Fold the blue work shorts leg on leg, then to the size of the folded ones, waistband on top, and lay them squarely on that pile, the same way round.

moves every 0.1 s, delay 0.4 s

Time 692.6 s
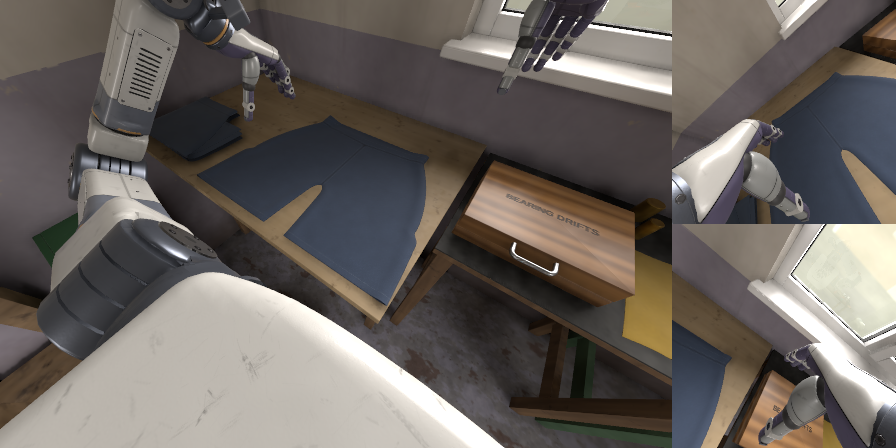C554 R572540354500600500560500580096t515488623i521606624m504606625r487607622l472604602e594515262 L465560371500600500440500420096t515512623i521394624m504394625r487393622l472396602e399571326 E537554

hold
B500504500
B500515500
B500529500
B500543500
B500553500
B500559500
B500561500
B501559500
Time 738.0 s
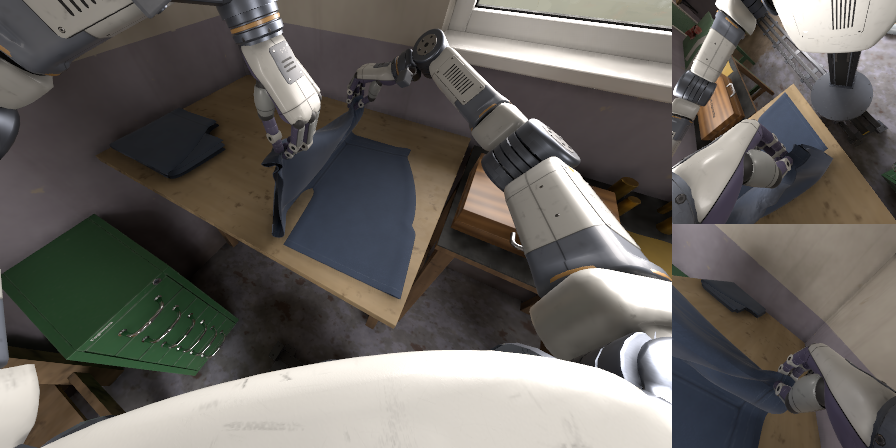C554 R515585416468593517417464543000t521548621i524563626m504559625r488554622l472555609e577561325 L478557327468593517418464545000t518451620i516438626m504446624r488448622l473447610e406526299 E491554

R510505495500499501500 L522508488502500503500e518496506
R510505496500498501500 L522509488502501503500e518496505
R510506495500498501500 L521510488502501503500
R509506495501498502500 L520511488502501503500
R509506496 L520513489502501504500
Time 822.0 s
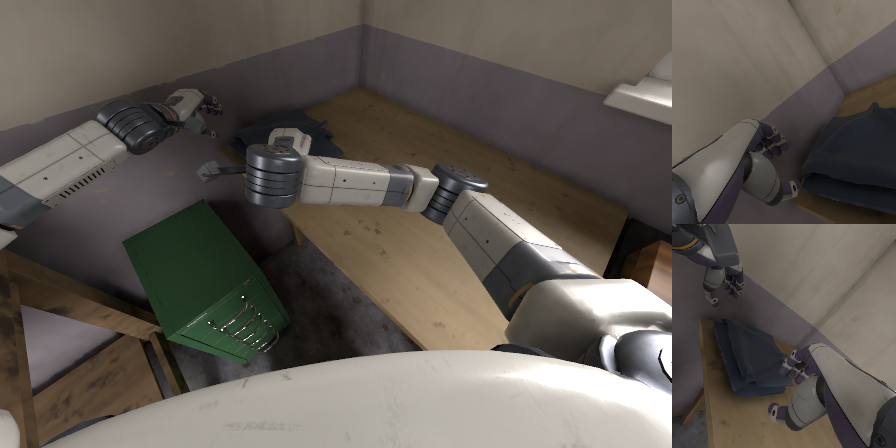C554 R474585352498590543497457590048t514516624i521578625m504578625r487579622l472581609e554580323 L421583391512583555492556418048t515484624i521422625m504421626r487421621l473419609e372562272 E491554

R521493506497498500500t500496500i500504500m500504500r500504500l500504500 L503491500t500504500i500496500m500496500r500495500l500496500
R522493506497497500500i500503500 L504492500498499501500
R523493506497497499500t500496500i500505500m500504500r500504500l501503499 L504492500498498501500t500505500i500496500m500495500r500495500l500496499
R524493506497497499500m500503500 L504491500498498501500i500497500r500497500
R525493507497497500500t500495500i500504500m500505500r500504500l500503499 L504490500498498501500t500505500i500495500m500495500r500496500l500496499
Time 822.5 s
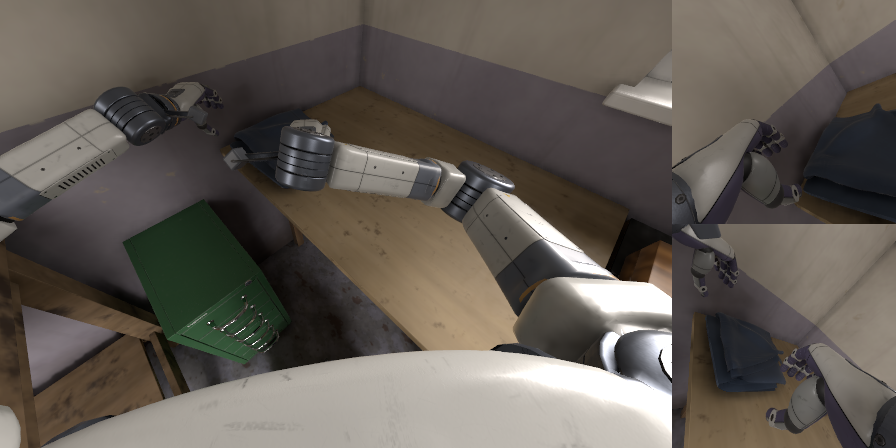C554 R484583355497592539493460592059t515510624i521583625m504584625r487584622l472587609e565578323 L422579392510584553494554416059t515490624i521416625m504416626r487416621l472413609e373559274 E491554

R525493507497497500500r500503500 L504490500498498501500m500497500
R526493507497497499500t500495500i500504500m500504500r500505500l499507498e527493494 L504490501498498501500t500504500i500496500m500496500r500496500l500497499
R526492507497498499500m500503500e527491494 L504491500498498501500
R526492508497498500500t500496500i500505500m500504500r500504500l500504498 L504491500498498501500t500504500i500496500m500496500r500496500l500497499
R525492508497497500500 L505490500498498501500
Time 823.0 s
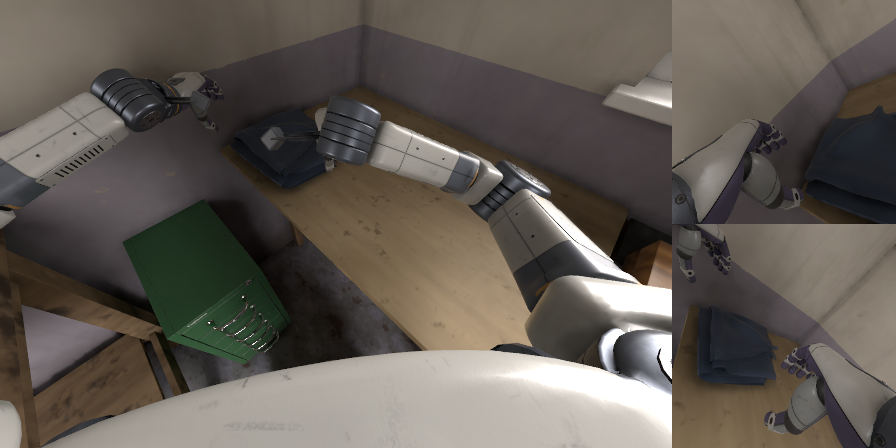C554 R497579358495594534487466593071t515504624i521589625m504590625r487590622l473590609e578577320 L424575391507586550496550414071t515496625i521410625m504410626r487410621l472408608e375557277 E491554

R525493507497497499500t500496500i500504500m500504500r500504500l500505498 L504490501t501504500i500496500m500496500r500496500l500496498
R524493507497497499500 L503491501498498501500
R523493507498497500500t500495500i500504500m500505500r500505500l499506497 L503491500498498501500t500504500i500496500m500496500r500496500l500496498
R523493506498498500500m500503500 L504491500498498501500t500503500m500497500r500497500
R522494506497498499500t500496500i500504500m500504500r500504500l499504498 L504491500t500504500i500496500m500495500r500495500l499495497
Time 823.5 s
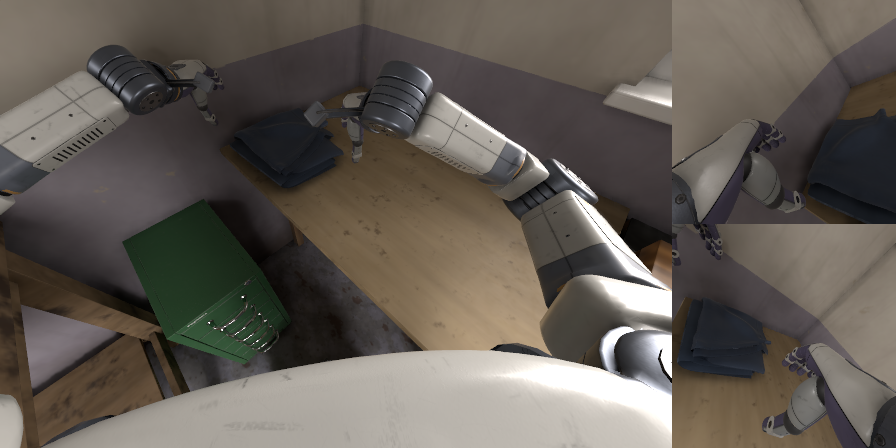C554 R510575362495596529482471594082t515499624i521595625m504595625r487595622l473593608e592573316 L426569391504588547498547412082t515501625i521405625m504405626r487404621l472404607e377553280 E491554

R520494506497498499500m500503500 L503492500499499501500t500503500
R519494505498498500500t500497500i499504500m500504500r500504499l499506497 L503494500498499501500t500504499i500496499m500496499r500496500l499495497
R518495505498498500500m500503500l500504498 L503494501498499501500
R517496505498498500500t500496499i500503499m500504500r501505500l500504498 L503493501499499500500t500504499i500496499m500496500r500496500l499494497
R514496504498498500500 L502494500499498500500
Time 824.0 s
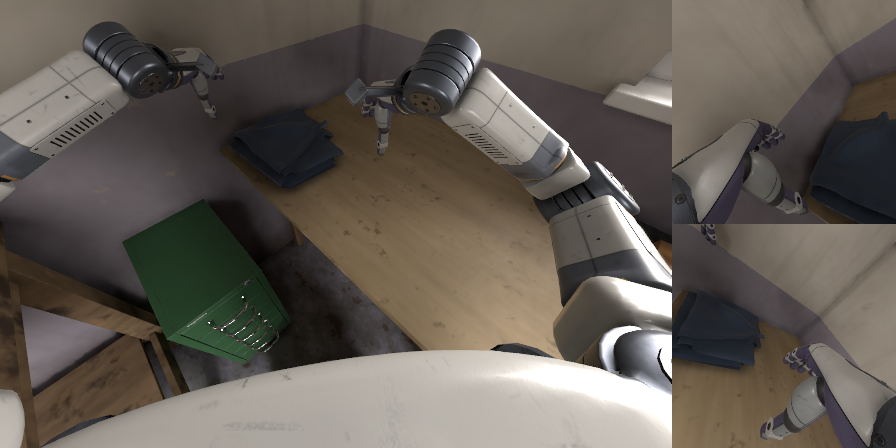C554 R522571365495597524477476594094t515492624i522602625m504601625r487602622l472599605e601571311 L428565391501589545500545411094t515508624i521399625m504399626r487398622l472402606e379551282 E491554

R512496503l500502499 L501496500
R507498502 L501498500l500498499
hold
R500500500
hold
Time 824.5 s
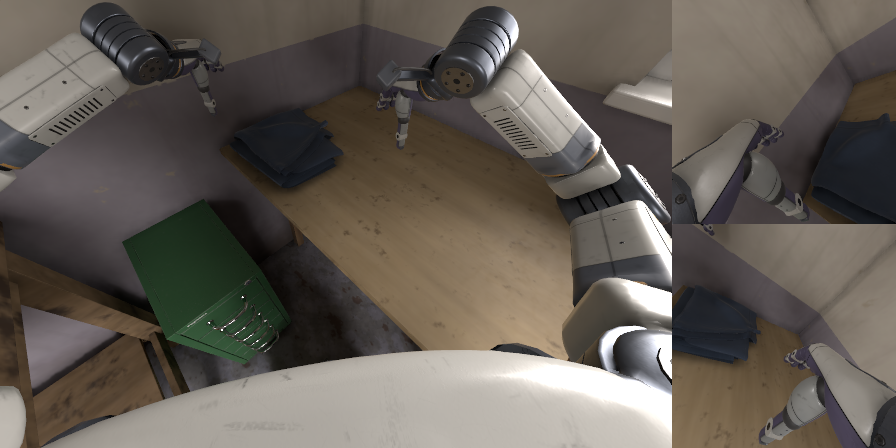C554 R530569367494598520474479594096t515488623i521604625m504606625r488607622l472604603e606569308 L429562391499591543502543410096t515512623i522394624m504394625r487393622l472397603e380549284 E491554

hold
hold
hold
hold
hold
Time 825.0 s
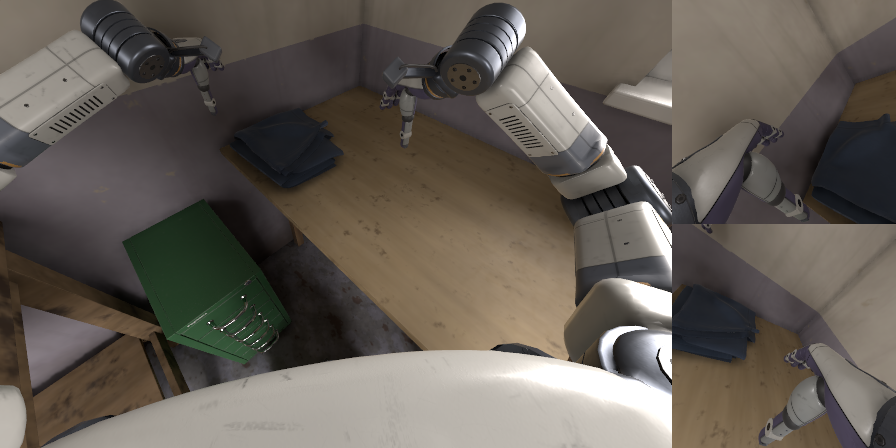C554 R531569368494598520474479594096t515488623i521604625m504606625r488607622l472605602e607569307 L429562392499591542502542409096t515512623i522394624m504394625r487393622l472395602e381548284 E491554

hold
hold
hold
hold
hold
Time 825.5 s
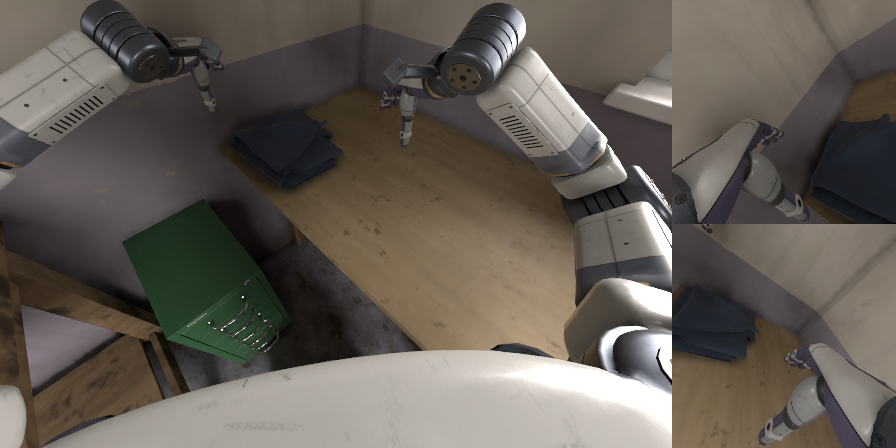C554 R531569368494598520474479594096t515488623i521604625m504606625r488607622l472605602e607569307 L429562392499591542502542409096t515512623i522394624m504394625r487393622l472395602e381548284 E491554

done
